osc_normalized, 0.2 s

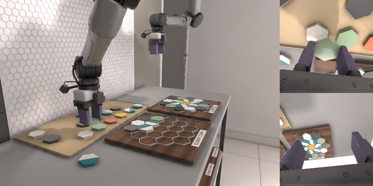R 230 -230 266, 0 0 -100, 0 -100 0, 94. L 211 375 65, 0 1 -100, -4 -100 -1, 47. Base. Camera -243 872 309, 46 -86 -23, -88 -47 0

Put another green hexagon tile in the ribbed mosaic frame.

[0.000, 0.000, 0.000, 0.000, 0.000, 0.000, -1.00, -0.276, -0.082, -0.001, -0.018, 0.003, 0.018, 0.21, 0.000, 0.000, 0.000]
